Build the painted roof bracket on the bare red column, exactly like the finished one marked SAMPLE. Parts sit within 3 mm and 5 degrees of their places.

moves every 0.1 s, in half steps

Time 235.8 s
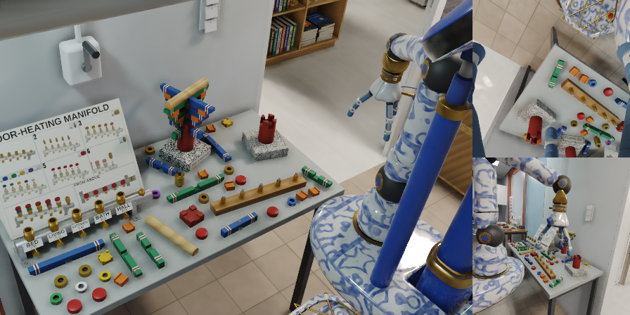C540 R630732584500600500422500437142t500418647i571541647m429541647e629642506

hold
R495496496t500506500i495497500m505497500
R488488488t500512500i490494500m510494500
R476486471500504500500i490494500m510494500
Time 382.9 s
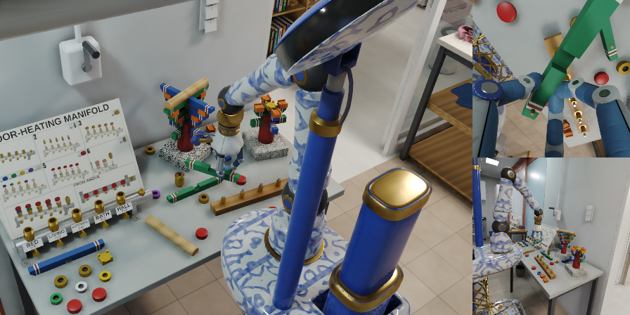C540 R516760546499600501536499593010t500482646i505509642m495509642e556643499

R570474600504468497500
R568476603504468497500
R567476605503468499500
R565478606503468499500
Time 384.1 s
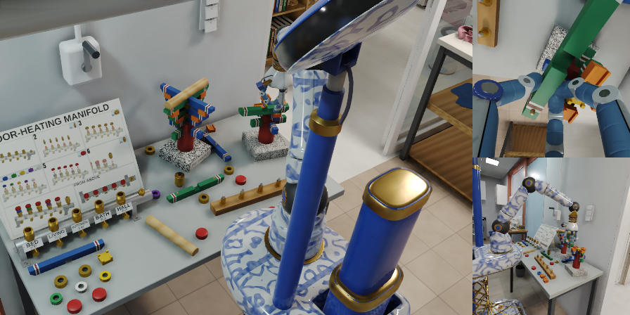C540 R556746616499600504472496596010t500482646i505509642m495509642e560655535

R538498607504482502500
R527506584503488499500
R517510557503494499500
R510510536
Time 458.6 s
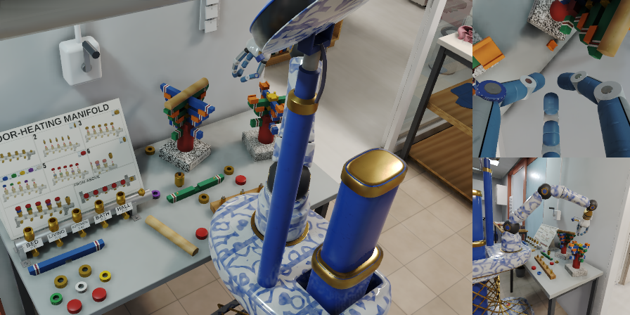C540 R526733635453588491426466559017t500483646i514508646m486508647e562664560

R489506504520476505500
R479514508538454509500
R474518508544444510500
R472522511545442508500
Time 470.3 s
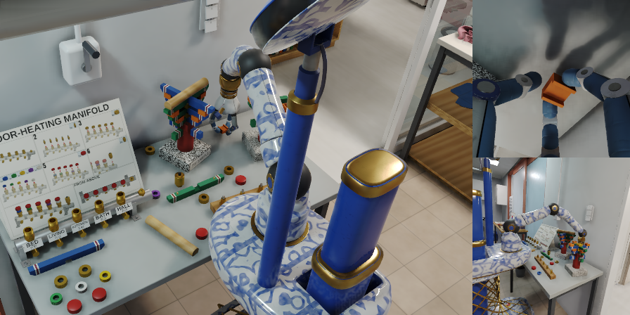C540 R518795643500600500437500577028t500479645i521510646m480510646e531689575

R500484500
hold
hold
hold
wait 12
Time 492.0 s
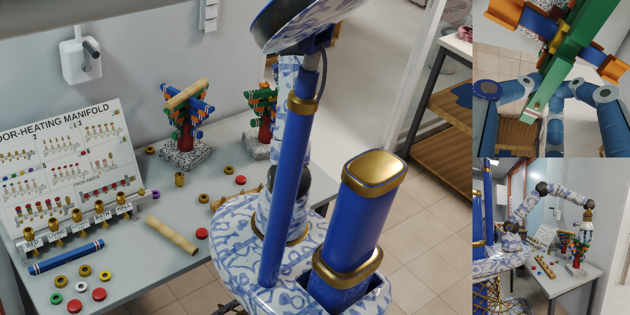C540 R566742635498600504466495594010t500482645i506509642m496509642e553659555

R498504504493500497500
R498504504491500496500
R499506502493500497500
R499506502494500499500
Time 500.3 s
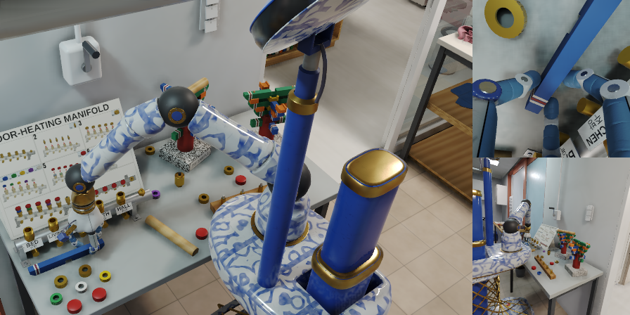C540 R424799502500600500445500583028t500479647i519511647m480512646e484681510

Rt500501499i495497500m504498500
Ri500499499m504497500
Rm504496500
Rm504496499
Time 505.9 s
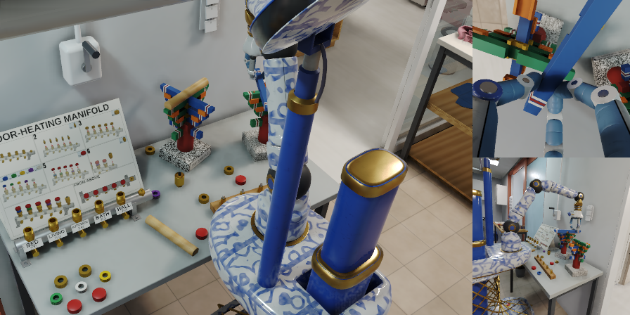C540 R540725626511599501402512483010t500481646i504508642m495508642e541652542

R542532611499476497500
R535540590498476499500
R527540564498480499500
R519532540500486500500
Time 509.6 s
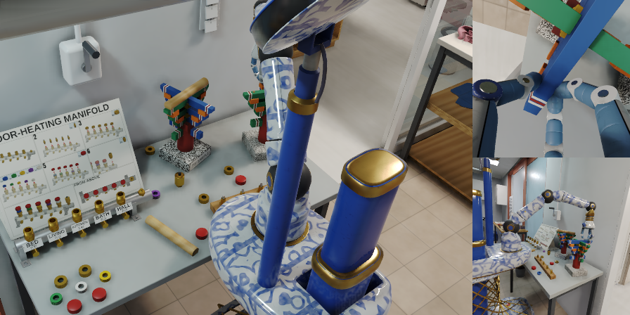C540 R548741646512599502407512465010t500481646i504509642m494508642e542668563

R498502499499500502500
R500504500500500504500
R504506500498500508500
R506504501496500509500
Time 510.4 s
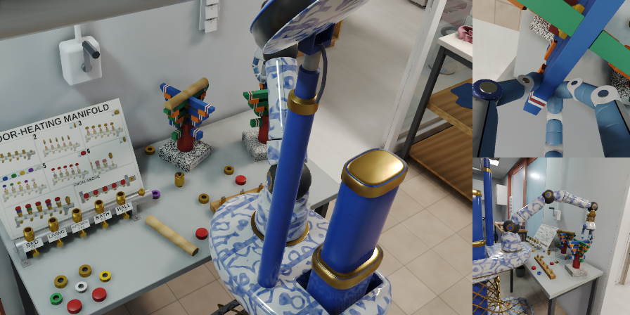C540 R548742646504600500407504463010t500481646i504509642m494508642e545669565

hold
hold
hold
R500500500
Rt500518491i486488488m515488488
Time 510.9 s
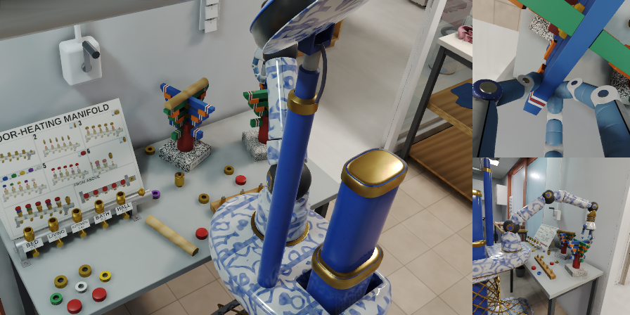C540 R548743646504600499407503463010t500481646i504509642m494508642e545669565

Rt500501500i499500500m501500500
Rt500499500i501500500m499500500
Rt500498500i501501500m499501500
Rt500499499i501500499m499500499
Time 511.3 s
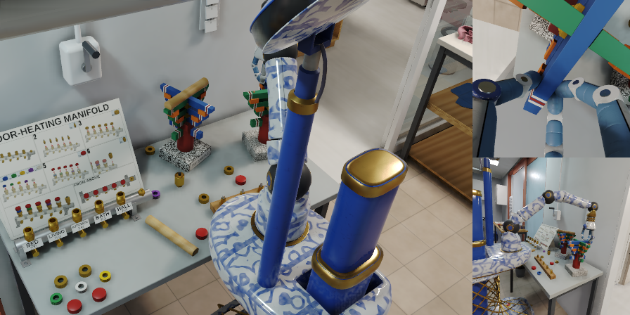C540 R548742646504600499407503463015t500478647i506510643m492510643e545669565

Rt500498499i502501499m498501499
Rt500493500i510503502m490503502
Rt500493500i513504503m488503503
Rt500496501i514503504m488503504
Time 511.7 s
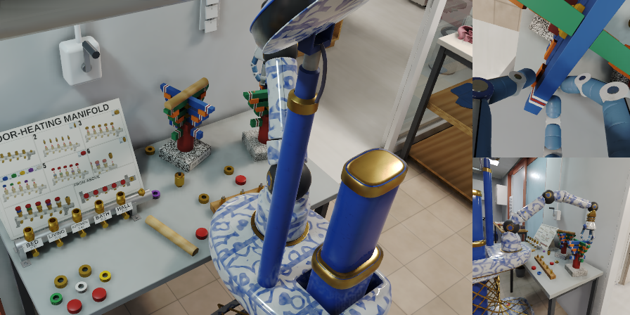C540 R548742646504600499407503463030t500471646i516513644m483512645e545669565

Rt500501500m492502502
hold
Ri503500501
hold
Rm499500500
hold
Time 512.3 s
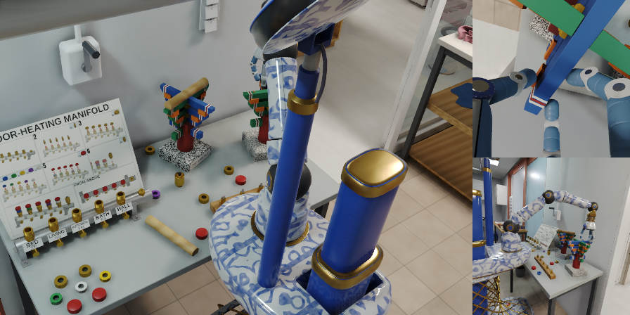C540 R548742646504600499407503463037t500473646i523514646m477514646e545669565

R501490498500502500500
R499468497
R492450485499514502500
R479444466497532505500
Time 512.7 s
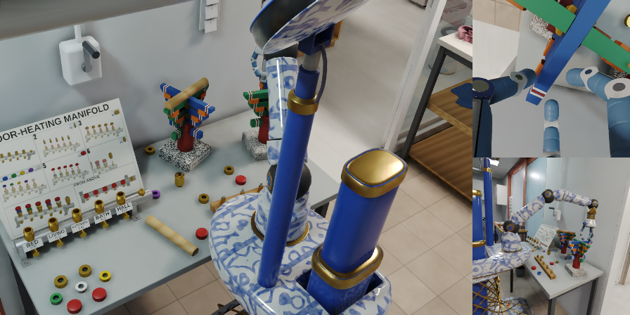C540 R547736644503600499405503468038t500473646i523514647m477514646e545667564

R467452440495550506500t500494500i505503500m494503500
R460468421494562504500t500489500i510505500m490505500
R454486405496570500500i509505500
R451500393495574497500
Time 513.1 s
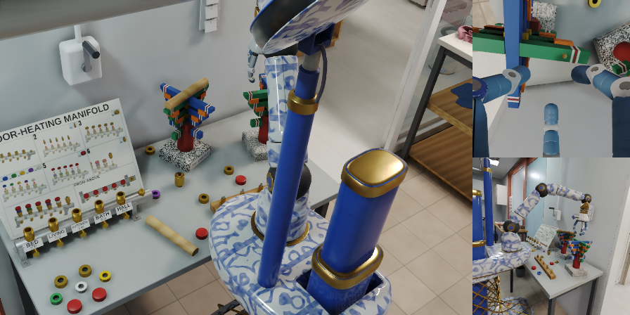C540 R539729629499600497400499510055t500464646i530517647m469518646e542657550

R449512387496572494500
R449520387497570492500
R448526387498566490500
R447528388498564490500
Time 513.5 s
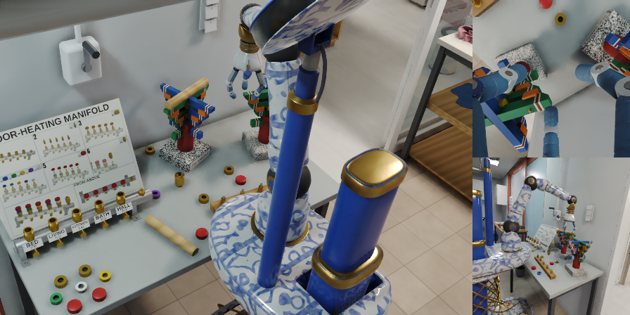C540 R528732606502600497418503557059t500462646i533519647m467519646e542647531

R443532391500562491500
R440536394502562492500
R439542396501560494500
R437546399501556494500
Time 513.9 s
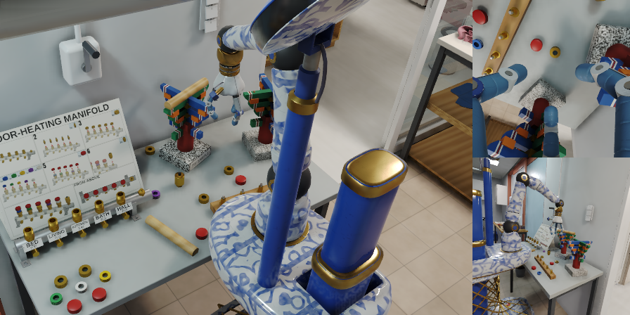C540 R515740584506600497452505587060t500462646i533519647m467519646e544644518

R437548404501556494500
R436552406503554495500
R437558408502554496500
R438564411504554497500
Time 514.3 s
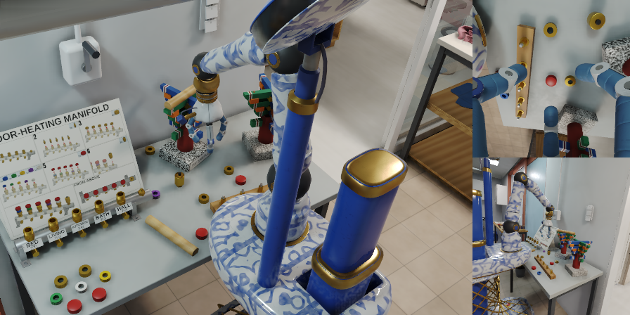C540 R502751564509600496490504599060t500462646i533519647m467519646e542644515

R439570414504552497500
R440574416503552499500
R443578420504550502500e436516496
R444582422504548502500
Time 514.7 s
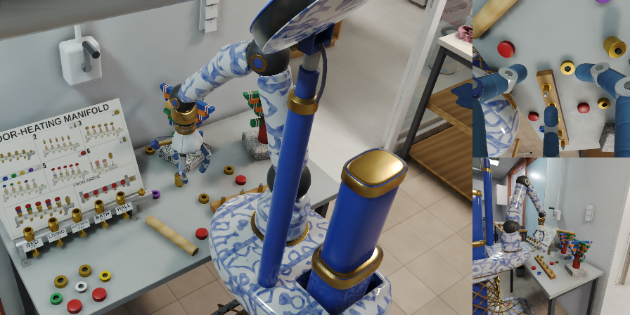C540 R489766546509600496527501596060t500462646i533519647m467519646e531646515

R444584427504546502500
R446588432502544501500
R453582445501538503500
R462568460500528504500
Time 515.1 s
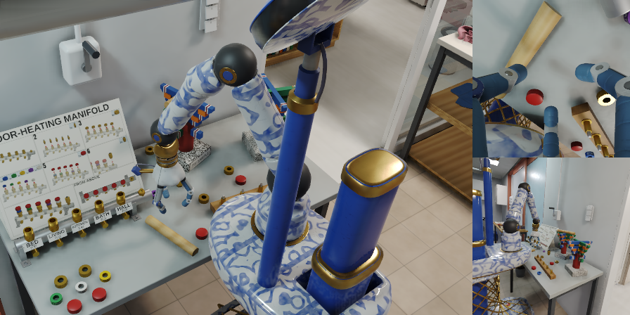C540 R478784532508600496555498583060t500462646i533519647m467519646e513654513

R474550476500518504500
R484534488500510504500
R489520495
hold
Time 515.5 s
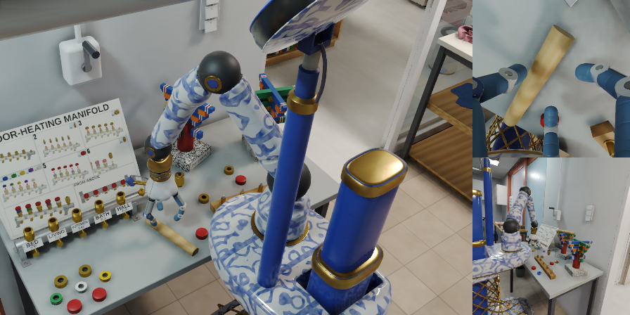C540 R473791528506600496563499578060t500462646i533519647m467519646e506658513

hold
hold
R500514500
R499528497
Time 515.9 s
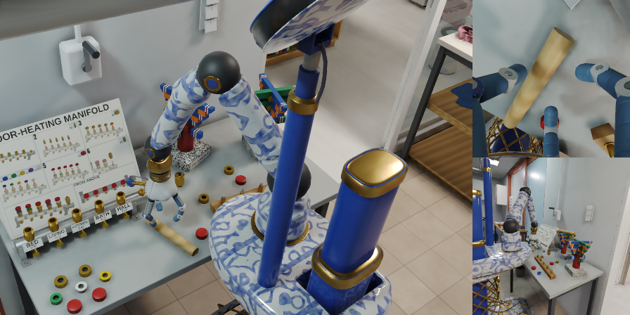C540 R473793528505600496562500578060t500462646i533519647m467519646e505659513

R498534499
R498534499499498502500
R500528500
R500522500
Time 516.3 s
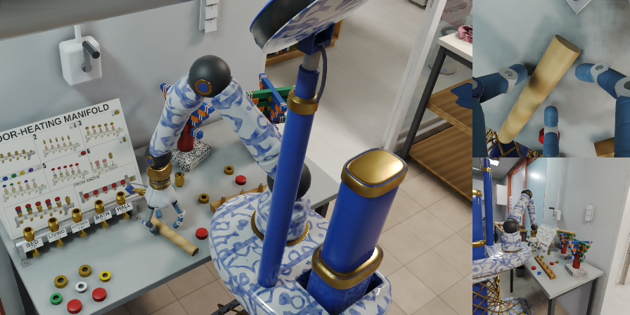C540 R473799528505600496562500579060t500462646i533519647m467519646e501663515

hold
hold
R501504498t500504500i496498500m504498500
hold
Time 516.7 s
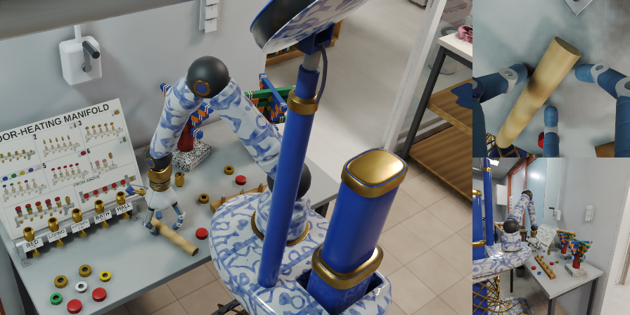C540 R473800528505600496562500579059t500463646i532519646m467519646e500663515

Rt500504500
Rt500504500m504498500
Rt500504500i497498500m504498500
Rt500504500
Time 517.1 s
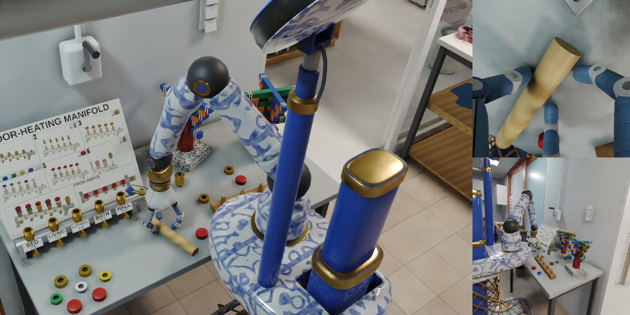C540 R473800528504600496562500579050t500468646i530518646m472516646e500663515

Rt500504500i497498500m504498500
Rt500504500i497498500m504498500
Rt500504500
Rt500504500i497498500m504498500
Rt500499500i497498501m499500500
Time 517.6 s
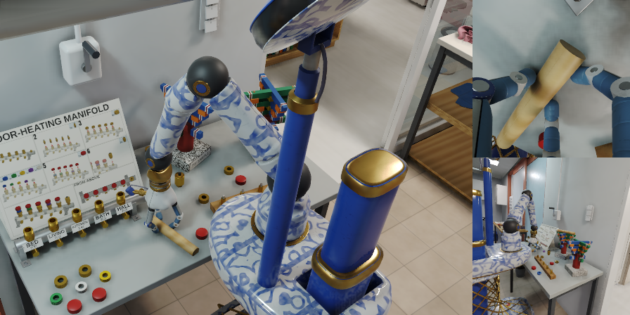C540 R473800528505600496562500579041t500472647i527516646m477514647e500663516

hold
Ri497498501
Ri496498500
Ri495497500
hold
Ri496497500
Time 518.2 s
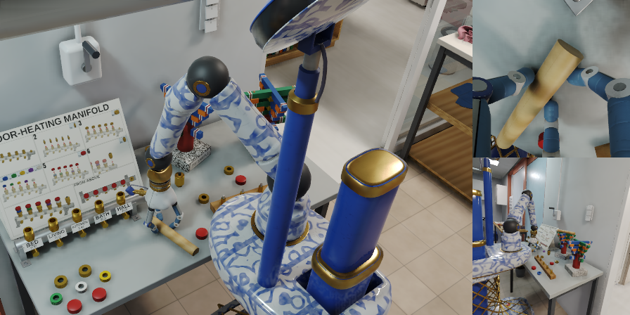C540 R473800528504600496562500579040t500471647i523514647m475514646e500663515

Ri496497500
Ri495497500
hold
Ri495497500
Ri495497500
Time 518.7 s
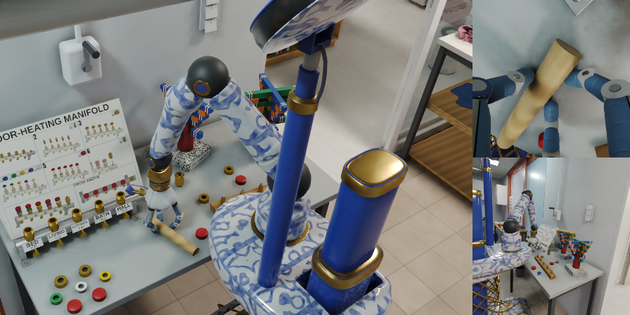C540 R473800528505600496562500579038t500470647i520512647m475514646e500663516

Ri495496500
Ri495496499
Rt500501500i495496499
Ri495496499
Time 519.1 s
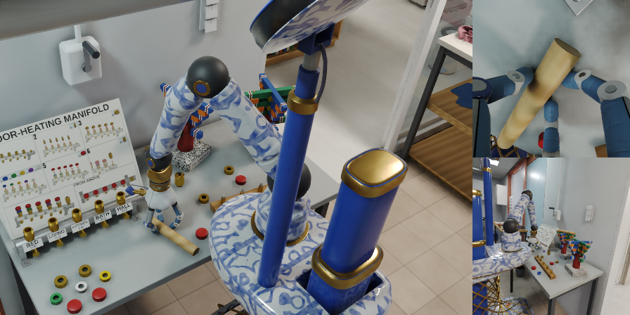C540 R473800528505600496562500579037t500470647i517511647m475514646e500663516

Ri495496499
hold
Ri495496499
Ri499498499
Rt500509497i491493495m509495497
Rt500516494i484489490m517490493
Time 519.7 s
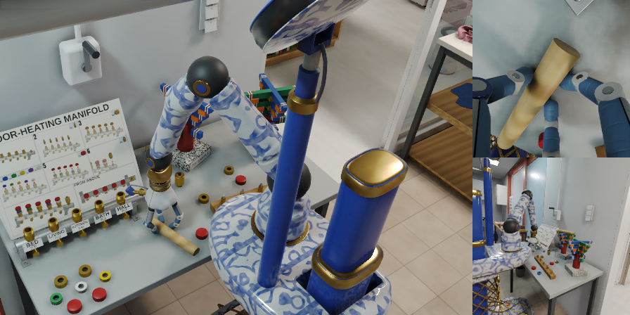C540 R473801528505600496562500579031t500470647i513510646m479512645e500663516

Rt500520492i479485486m521488489
Ri484485488m514491492
Ri488486490m510492494
Rt500519492i491487492m506493496
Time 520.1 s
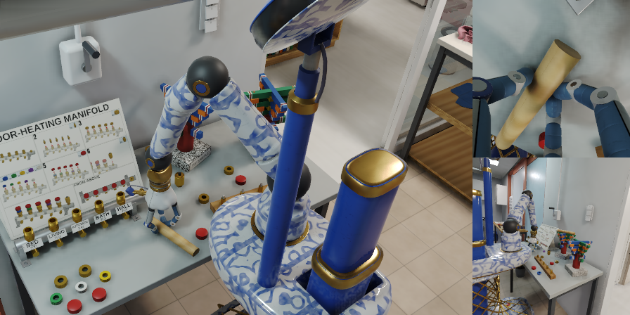C540 R473801528505600496562501579018t500471646i503509642m490509641e500664516

R500500500
R500494500
R500488500
R500480500
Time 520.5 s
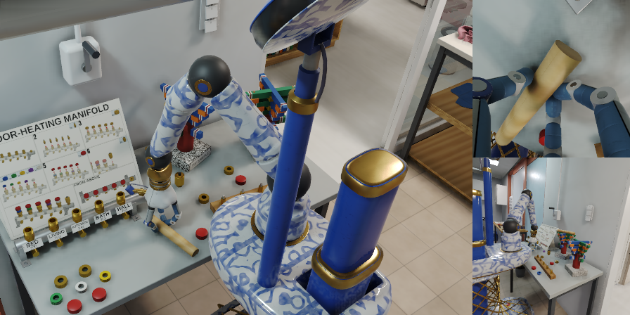C540 R473799528505600496562501579018t500471646i502509642m490509641e501663515

R500474500
R502470501
R502472501
R500474500
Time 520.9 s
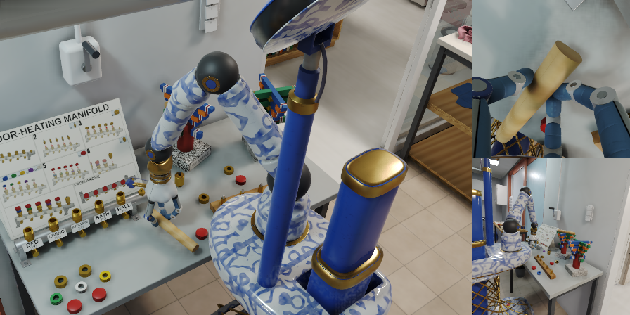C540 R473792528505600496562501579018t500471646i502509642m490509641e505659513

R500482500
hold
hold
hold
R499488502
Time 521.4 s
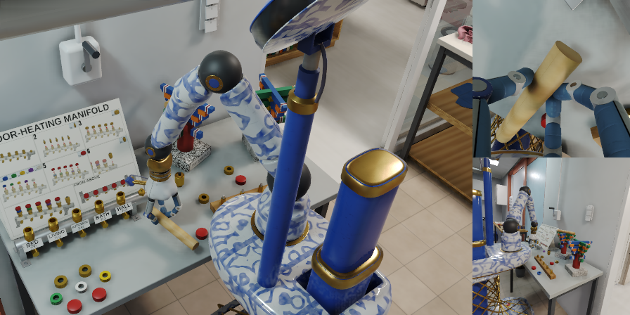C540 R473791528505600496562501579018t500471646i502509642m490509641e507658513

R498472504
R500454504
R501438507
R502416514499496497500
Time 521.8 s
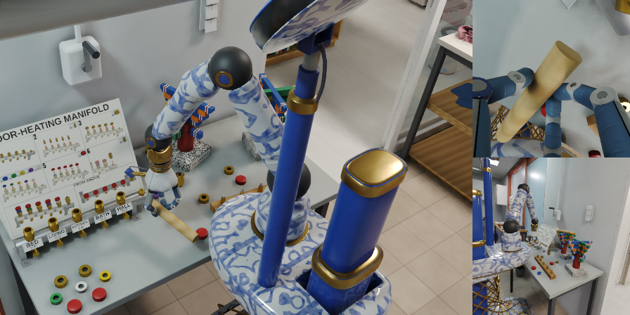C540 R473781529504600496562501579018t500471646i502509642m490509641e514653511

R503398521499492497500i493486493m507493496
R508390530500490500500
R514390540500486500500
R523396553499482497500
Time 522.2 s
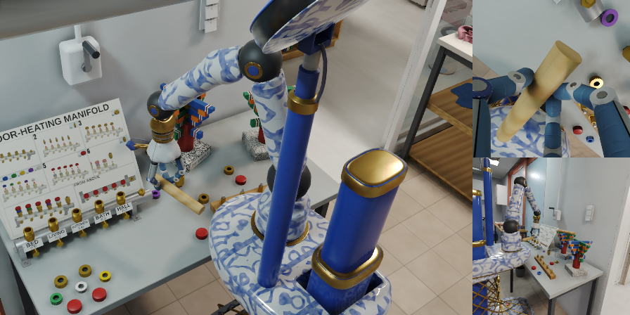C540 R475759535504600496556501583018t500471646i502509642m490509641e530646510

R530402563499478497500
R537414571499474497500
R546424580499470497500
R554436586497470496500
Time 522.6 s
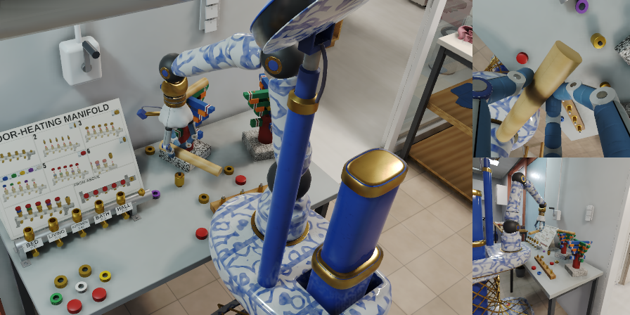C540 R483740549506600496540501592018t500471646i502509642m490509641e541643511

R562446589497468496500
R567458592497468496500
R572466592497470496500
R573476592497470496500
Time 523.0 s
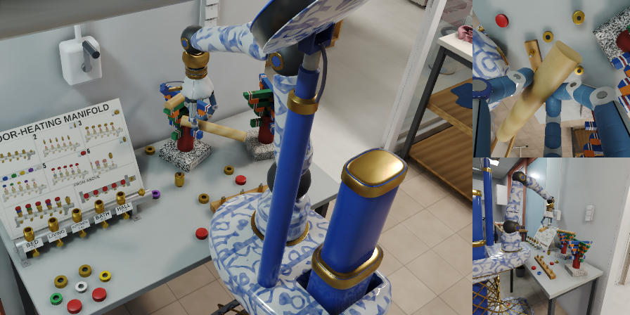C540 R497730568508600495519503598018t500471646i502509642m490509641e544643513

R574482595499470497500
R574486597499472497500
R574490597497472496500
R573494599497472496500
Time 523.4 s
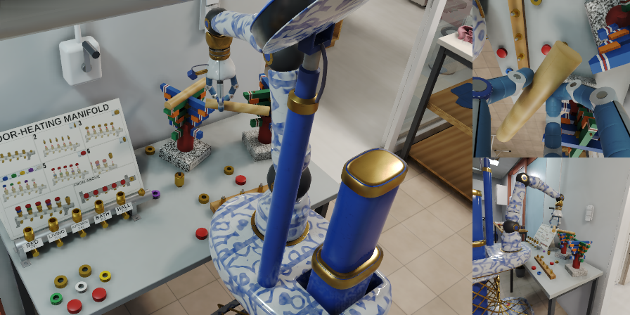C540 R513726587511599495498505600018t500471646i502509642m490509641e541644519

R571496598499474497500
R572500601499476497500
R570506600499476497500
R569514601499476497500
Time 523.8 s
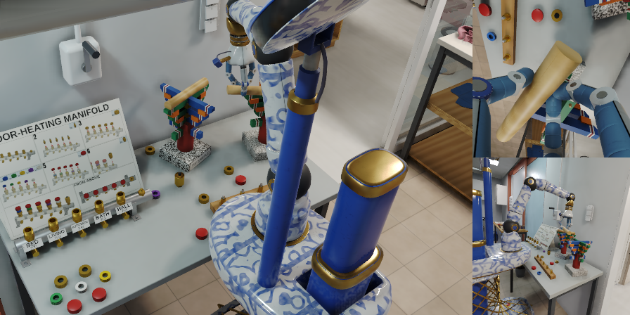C540 R528725608513599495480508598018t500471646i502509642m490509641e535649532

R566522598499476497500i493485492
R558534587499480497500
R545542572501484498500
R529538547503490499500
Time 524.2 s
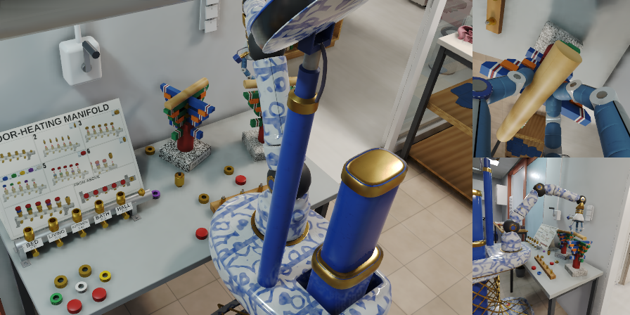C540 R540730624515599494467510594018t500471646i502509642m490509641e534657548

R514530527503494499500
R504516511
hold
hold
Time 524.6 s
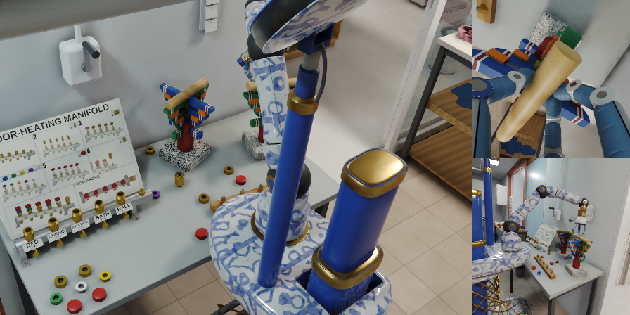C540 R543735629516599496463510593018t500471646i502509642m490509641e534660551

R501502498501500498500
hold
hold
R500500500
R500502500
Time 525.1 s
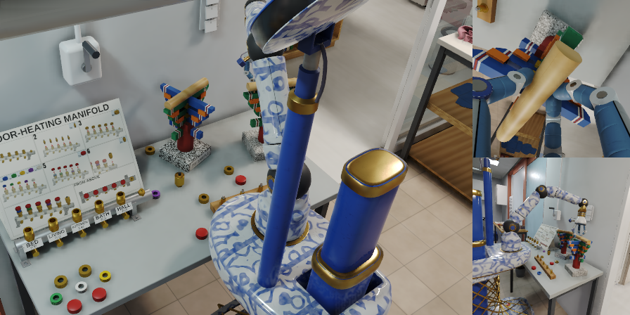C540 R543735629517599496463510593018t500471646i502509642m490509641e534659551

R501504498501500498500i494484493m508493495
R501506498
R500508500
R500508500
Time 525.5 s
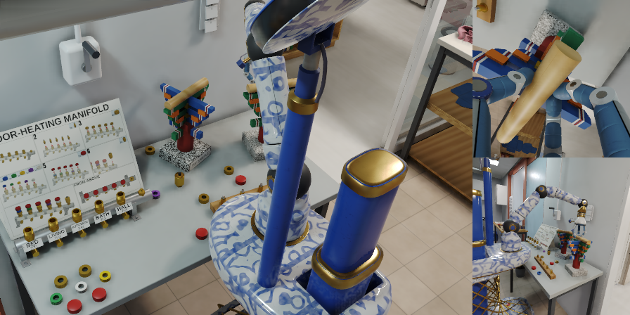C540 R543736629517598496464510593018t500471646i503509642m490509641e534659551

R501506498
hold
R499502502
hold
